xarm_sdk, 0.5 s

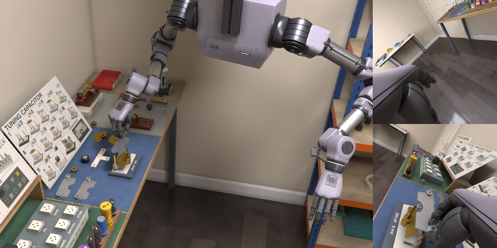R 281 -362 123, 11 5 -99, 98 -19 10, 10, tips 15 32 124, 21 57 126, 5 58 125, -12 42 56, -28 39 51. L 328 449 126, 0 0 -100, -100 0 0, 96, tips 15 12 123, 26 -105 124, 5 -106 125, -16 -106 122, -40 -102 103. Base. Camera 1492 469 1158, -76 -34 -56, -43 90 4
right.set_servo_cartesian([280.9, -361.8, 123.0, 174.5, -4.0, 79.5])
right.set_gripper_position(86)
right.move_thumb(14.8, 32.5, 124.2)
right.move_index(21.3, 56.8, 125.5)
right.move_middle(5.0, 57.7, 124.8)
right.move_ring(-11.7, 41.9, 56.1)
right.move_little(-27.5, 39.2, 51.3)
left.set_servo_cartesian([328.2, 449.0, 126.3, -180.0, 0.0, -90.0])
left.set_gripper_position(850)
left.move_thumb(15.0, 12.0, 123.1)
left.move_index(25.9, -105.4, 124.4)
left.move_middle(5.0, -106.2, 125.3)
left.move_ring(-16.1, -106.3, 121.7)
left.move_little(-39.7, -102.0, 103.2)
base.move(0.0, 0.0, 0.0)

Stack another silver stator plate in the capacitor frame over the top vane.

right.set_servo_cartesian([283.0, -360.3, 113.5, 175.1, -3.4, 79.5])
right.set_gripper_position(0)
right.move_thumb(15.8, 45.1, 120.7)
right.move_index(20.3, 49.3, 122.8)
right.move_middle(5.0, 51.9, 122.1)
right.move_ring(-11.5, 41.9, 56.0)
right.move_little(-27.3, 39.3, 51.2)
left.set_servo_cartesian([328.3, 449.1, 126.4, -180.0, 0.0, -90.0])
base.move(0.0, 0.1, 0.0)
